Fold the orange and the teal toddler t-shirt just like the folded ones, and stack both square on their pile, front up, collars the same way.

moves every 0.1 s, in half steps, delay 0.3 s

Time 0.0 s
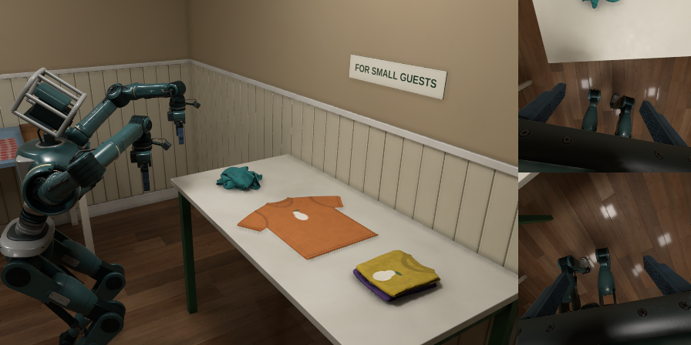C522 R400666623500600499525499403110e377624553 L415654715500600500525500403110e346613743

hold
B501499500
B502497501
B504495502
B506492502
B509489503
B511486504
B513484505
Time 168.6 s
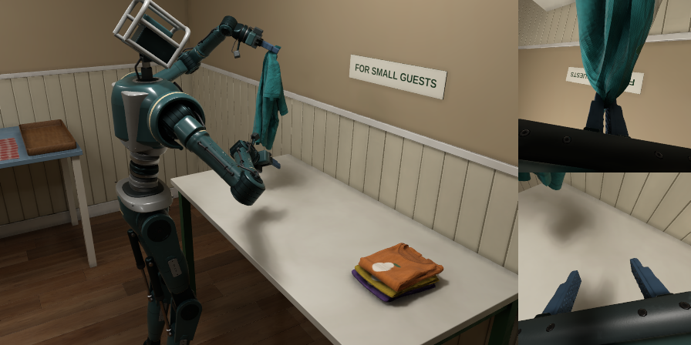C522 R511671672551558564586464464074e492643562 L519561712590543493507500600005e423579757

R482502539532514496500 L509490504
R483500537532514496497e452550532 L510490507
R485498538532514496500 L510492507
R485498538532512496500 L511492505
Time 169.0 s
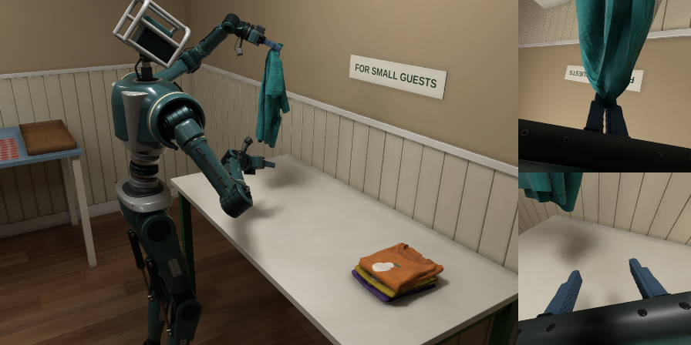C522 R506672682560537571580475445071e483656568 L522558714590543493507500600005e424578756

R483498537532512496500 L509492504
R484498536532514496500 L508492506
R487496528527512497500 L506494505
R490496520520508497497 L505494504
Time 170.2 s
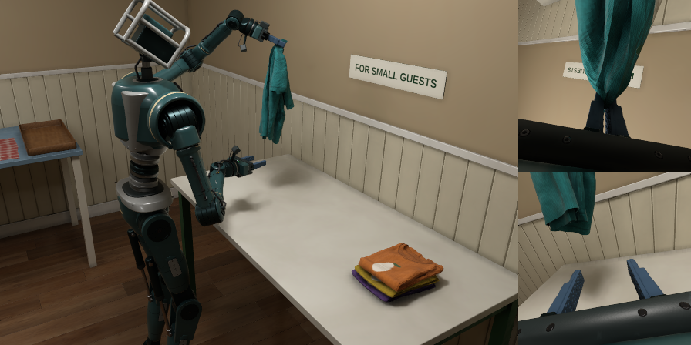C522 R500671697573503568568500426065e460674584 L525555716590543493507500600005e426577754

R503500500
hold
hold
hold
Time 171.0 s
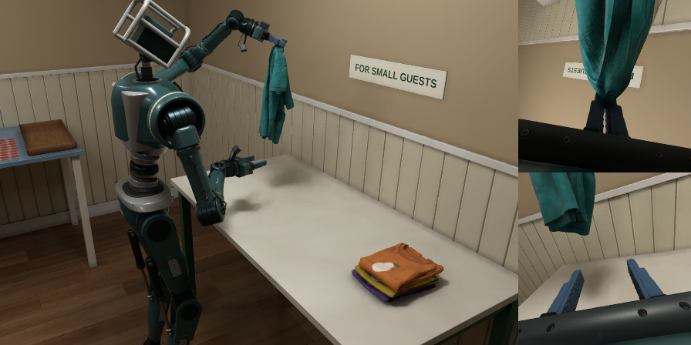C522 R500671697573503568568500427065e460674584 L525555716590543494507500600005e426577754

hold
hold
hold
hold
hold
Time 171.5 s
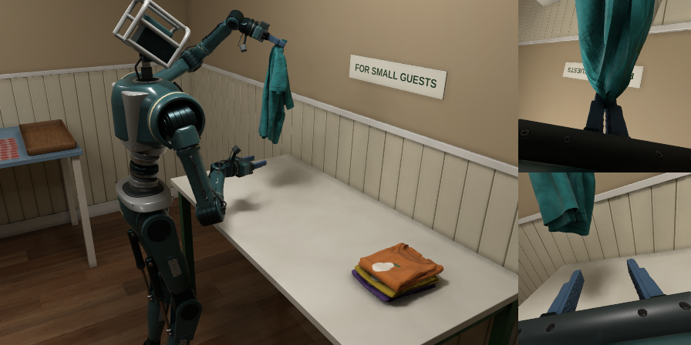C522 R500671697573503568568500427065e460674584 L525555716590543494507500600005e426577754

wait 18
R503492507500496500497
R508484513501490498491
R513478519502486497500
R514474525501482498494
R515470528503482500500
R516470526504482498496
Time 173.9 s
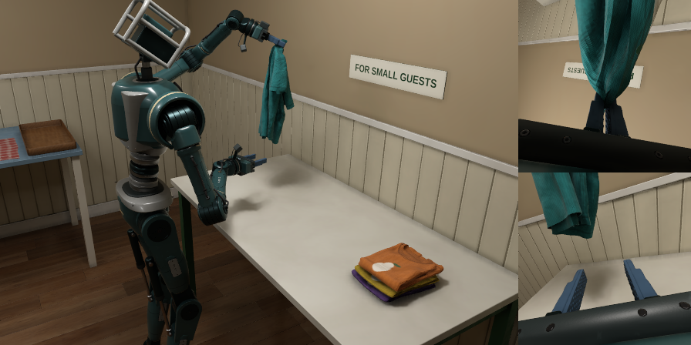C522 R501669699570502571571500430056e462673584 L525555716590543494507500600005e426577754

R512476521501484498500
R509482514501488498500
R504490508
R500496503500498500500
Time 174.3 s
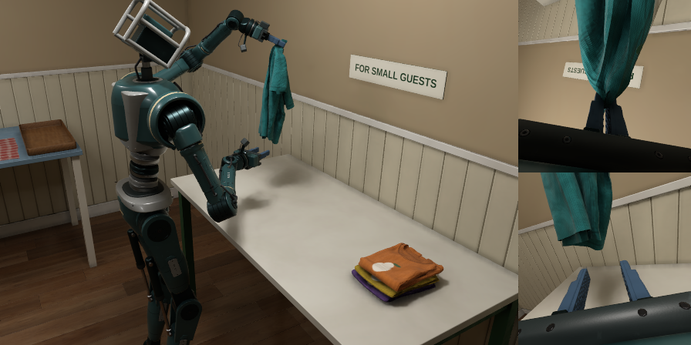C522 R504664704561500579579500439046e470670585 L525555716590543494507500600005e426577754

hold
hold
R504494505500498500500
R507488510500496500497
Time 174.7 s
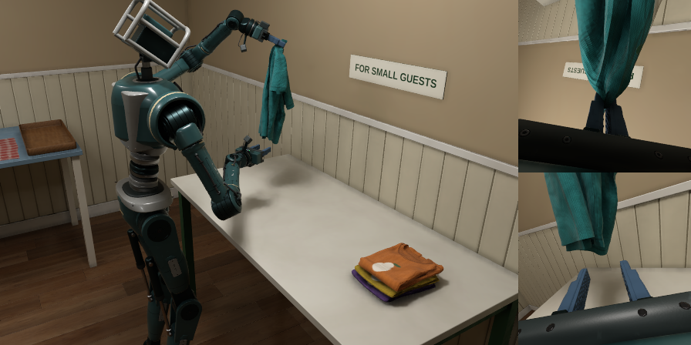C522 R505661706556500583583500444046e473668586 L525555716590543494507500600005e426577754

R509484514500494500500e529484508
R512482518500492500500
R512480521500492500500
R512482524500492500500
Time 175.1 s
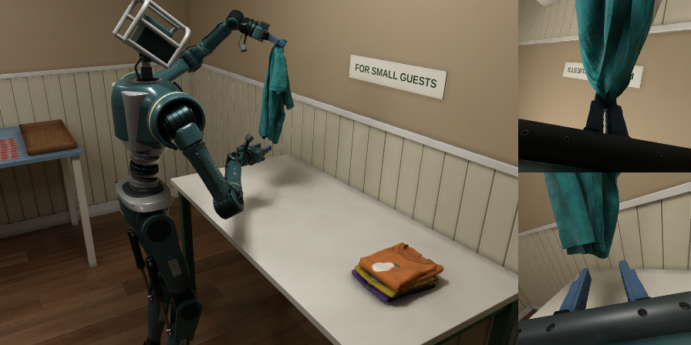C522 R506659708555500584584500445043e475668586 L525555716590543494507500600005e426577754

R512482524500494500500
R514486525
R512490521
R508494516
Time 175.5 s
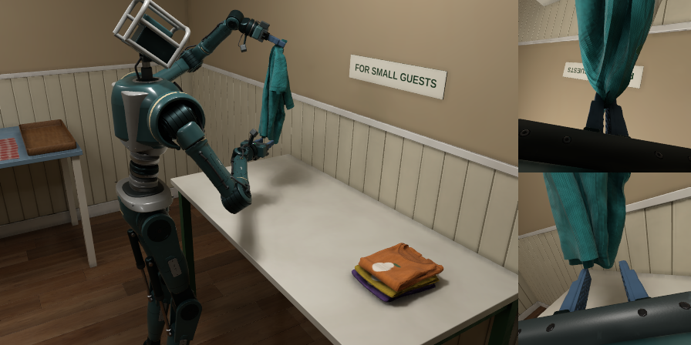C522 R509656712550500587587500450043e481664589 L525555716590543494507500600005e426577754

R504498508
hold
hold
hold
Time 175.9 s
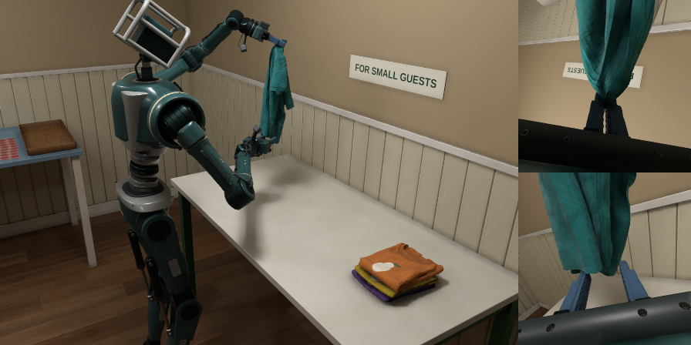C522 R511653717549500587587500451043e484662594 L525555716590543494507500600005e426577754

hold
hold
hold
hold
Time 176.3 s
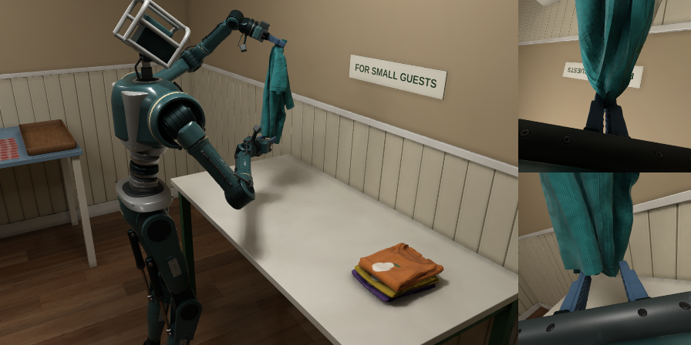C522 R511653717549500587587500451043e484662594 L525555716590543494507500600005e426577754

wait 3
R501504498500500500497
R504508498
R504506498500500500486
R504502498500500500479
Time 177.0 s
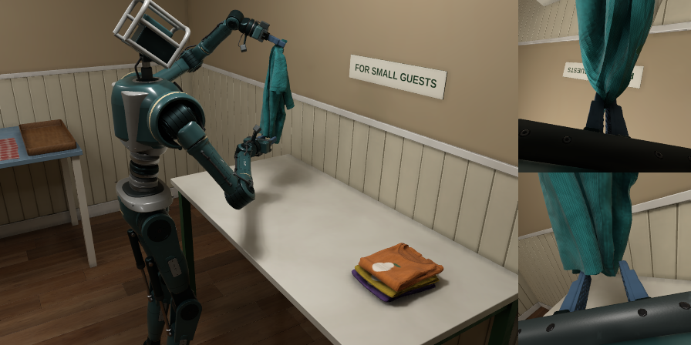C522 R511653717549500587587500451043e484662594 L525555716590543494507500600005e426577754

R504500498
R503498500500500500490
R501496498500500500491
hold
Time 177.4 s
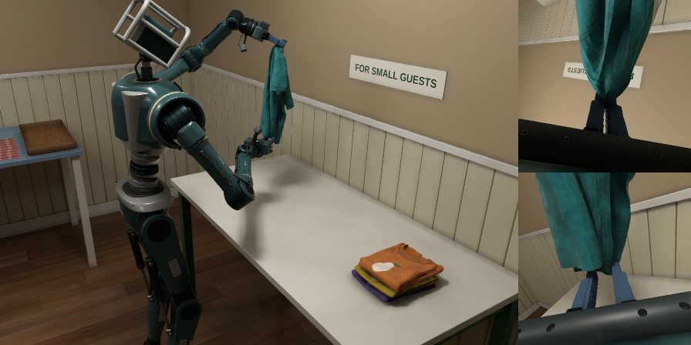C522 R512655716549500587587500451019e484663593 L525555716590543494507500600005e426577754

hold
R500500500500500500495
R500500500500500500495
hold
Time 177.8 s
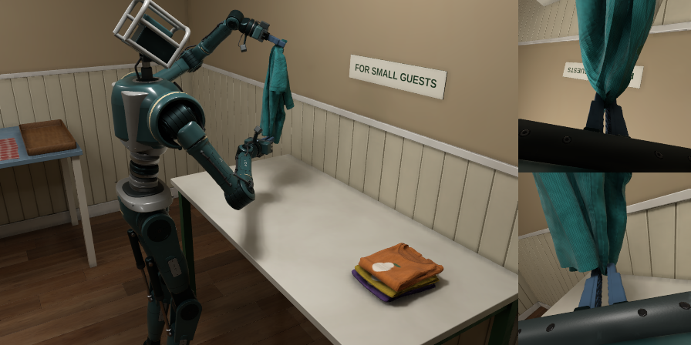C522 R512654716549500587587500451010e484662593 L525555716590543494507500600005e426577754

hold
hold
hold
hold
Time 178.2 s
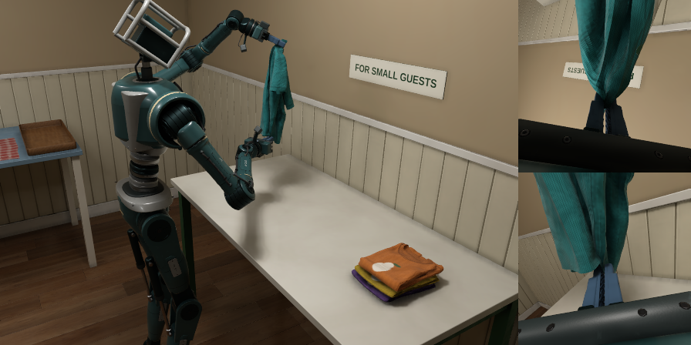C522 R512654716549500587587500451003e484662593 L525555716590543494507500600005e426577754

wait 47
R504498491494498498500 L495502506496496502500
R511498478488496496500 L488502513490488503500
R516496467484494496500 L482504522486482502500
R518494461479492495500 L478508524483478503500
R519492457476492495500 L476512527479476505500
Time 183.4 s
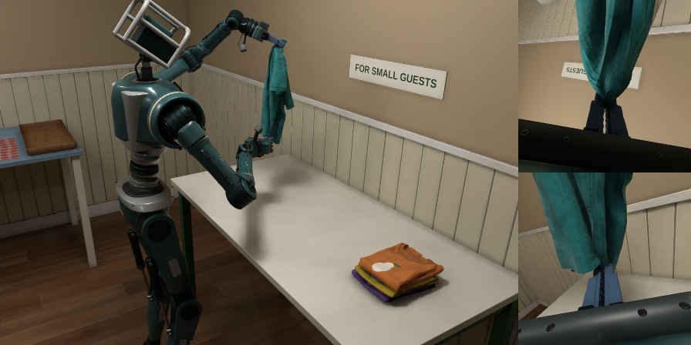C522 R513654714549502587587498452003e485661592 L525556717590543495504503600005e426577754

R519490457476492495500e550424455 L477512525479474505500
R520490458475492494500e545420458 L477512525479474505500
R520490458475492494500e537422463 L478512526479474505500
R518488461476492495500e529426464 L478516524479476505500
